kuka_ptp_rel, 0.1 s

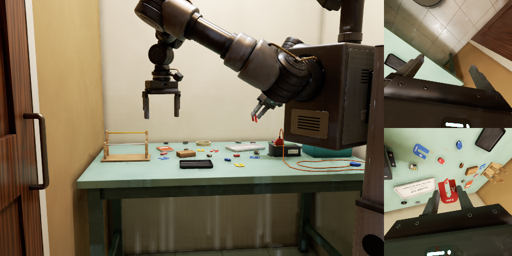R joints 110 -12 120 79 74 -13 -157, 706 -297 235, 51 33 -79, -11 94 32, 42. L joints 133 42 -130 102 -75 28 142, 511 373 295, 0 0 -100, 0 100 0, 110. Torso joints 737. Base. Camera -481 913 416, 82 -55 -15, -56 -83 0

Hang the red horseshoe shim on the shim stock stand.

R: PTP_REL {A1 -0.06, A2 -0.02, A3 0.03, A4 -0.19, A5 -0.10, A6 0.05, A7 0.19}
R: GRIP(35.1)
L: PTP_REL {A1 -0.10, A2 -0.03, A3 -0.07, A4 -0.22, A5 0.04, A6 0.02, A7 -0.18}
SET_base({forward 17.7, left 0.5, turn_left 3.57})
